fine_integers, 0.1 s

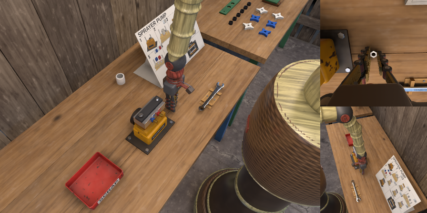R 499 -156 21, 0 0 -100, -32 -95 0, 16. Camera 354 503 902, 18 -58 -80, -96 -29 0
49949,-15633,2089,-30973,5049,11,1621

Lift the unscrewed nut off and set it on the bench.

49906,-15612,1929,-30982,5036,15,2835
